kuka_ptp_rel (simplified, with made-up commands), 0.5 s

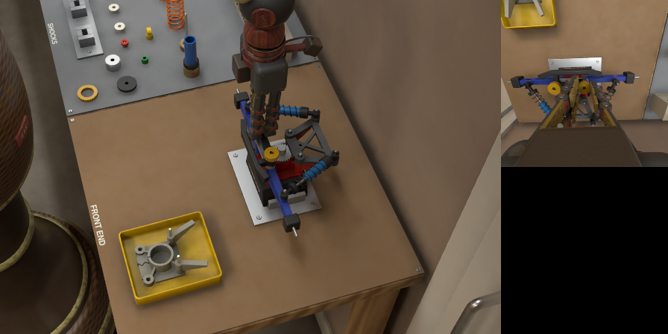R joints -1 24 32 81 0 43 155, 650 9 149, 0 -1 -100, -45 89 0, 22. Torso joints 341. Camera 738 -822 1191, -7 57 -82, 99 15 2

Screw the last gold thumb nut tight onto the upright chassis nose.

PTP_REL {A1 0.06, A2 0.11, A3 -0.04, A4 -0.12, A5 0.04, A6 0.02, A7 -22.88}
GRIP(36.8)
